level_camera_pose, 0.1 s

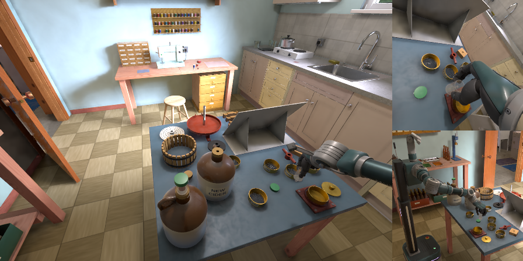R 440 549 449, -1 100 1, 49 -1 87, 25, tips 12 24 124, 24 62 125, 8 66 125, -10 43 55, -22 42 50. Base. Camera 679, 0 60 80, 100 0 0
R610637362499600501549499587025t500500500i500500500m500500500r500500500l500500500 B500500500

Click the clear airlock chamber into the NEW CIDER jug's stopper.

R610637363499600501549500587010t505532489i497485494m499484493l501500500 B516537477
